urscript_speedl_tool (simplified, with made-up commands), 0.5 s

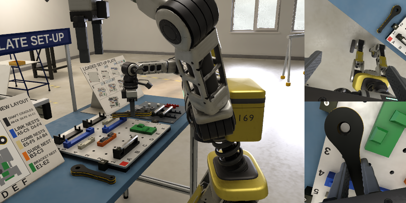R -109 454 1217, 0 100 0, 11 0 -99, 20. L -143 90 649, 0 100 0, 6 0 100, 110. Base. Camera 1403, -1 31 95, 100 4 0

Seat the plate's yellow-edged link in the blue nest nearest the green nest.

right: speedl(in_tool([-0.111, -0.020, 0.001, 0.00, 0.00, -1.31]), a=5)
right: rq_move(232)
left: speedl(in_tool([0.000, 0.000, 0.000, 0.00, 0.00, 0.00]), a=5)
left: rq_move(0)
set_base([0.000, 0.000, 0.000])
